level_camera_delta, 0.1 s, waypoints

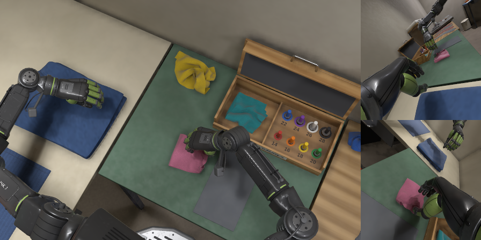R 5 1439 419, 1 100 0, -95 1 33, 44, tips 15 17 124, 21 77 126, 4 76 125, -12 77 122, -28 79 109. L -349 1378 569, 46 89 -5, -88 46 10, 27, tips 15 -26 124, 21 -68 125, 4 -68 125, -12 -68 122, -28 -69 109. Base. Camera 2371, -4 94 35, 100 4 0

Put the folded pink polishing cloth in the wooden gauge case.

R470510513501499500501t500500500i500500500r500500500l500500500 L500500500500500500499t500500500i500500500m500500500r500500500l500500500 B500500500
